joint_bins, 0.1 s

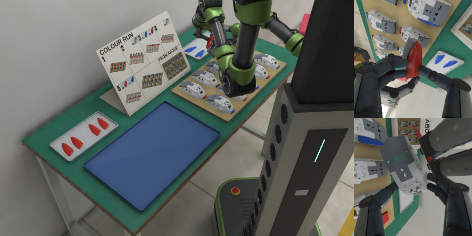R joints -43 17 91 5 -92 -15, 508 235 150, 42 71 -56, 30 47 83, 53, tips 0 -35 145, 12 36 146, -12 35 146. L joints 14 -4 127 -7 -92 -126, 473 272 173, 20 -39 -90, 49 84 -25, 18, tips 0 18 129, 12 -17 131, -12 -17 130. Torso joints 680. Base. Camera -892 500 1050, 71 -4 -70, -5 -100 0

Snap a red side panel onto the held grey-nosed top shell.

128 128 128 128 128 128 77 128 128 128 128 128 128 128 128 128 127 127 126 127 130 129 31 128 128 128 128 128 128 128 128 128 128 128 128 128
